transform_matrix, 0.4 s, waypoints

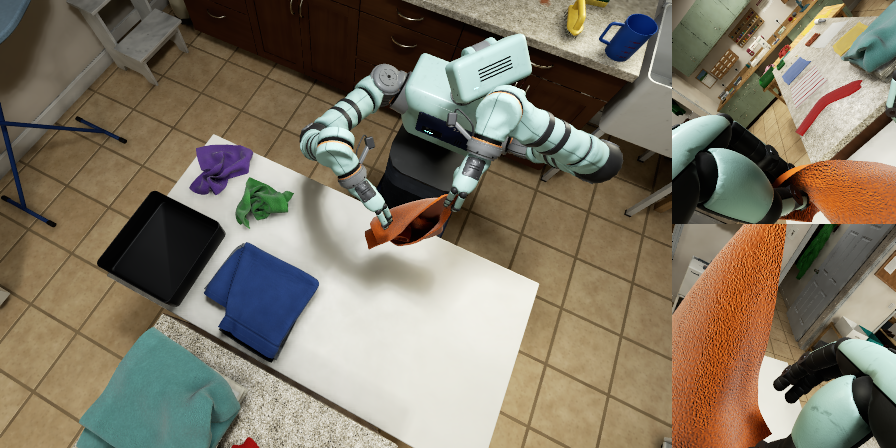R 554 -55 1186, -9 26 -96, 53 83 17, 49, tips 12 8 105, 19 70 107, 4 70 107. L 512 76 1293, 21 1 -98, -97 -8 -21, 0, tips 13 -34 104, 18 -42 106, 3 -42 105. Base. Camera 927 10 2014, -34 -16 -93, -45 89 1
right matrix: -0.843 0.530 -0.090 0.554 0.494 0.830 0.257 -0.055 0.211 0.172 -0.962 1.186; gripper: 0.049; thumb: 0.012 0.008 0.105; index: 0.019 0.070 0.107; middle: 0.004 0.070 0.107
left matrix: 0.077 -0.975 0.210 0.512 -0.997 -0.076 0.009 0.076 0.007 -0.210 -0.978 1.293; gripper: 0.000; thumb: 0.013 -0.034 0.104; index: 0.018 -0.042 0.106; middle: 0.003 -0.042 0.105
base: 0.000 0.000 0.000

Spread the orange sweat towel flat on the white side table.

right matrix: -0.832 0.545 -0.100 0.554 0.505 0.820 0.269 -0.059 0.229 0.173 -0.958 1.190; gripper: 0.061; thumb: 0.012 0.002 0.104; index: 0.018 0.076 0.105; middle: 0.004 0.076 0.105
left matrix: 0.078 -0.975 0.210 0.512 -0.997 -0.078 0.010 0.076 0.007 -0.210 -0.978 1.293; thumb: 0.018 -0.071 0.080; index: 0.014 -0.016 0.090; middle: 0.005 -0.028 0.097
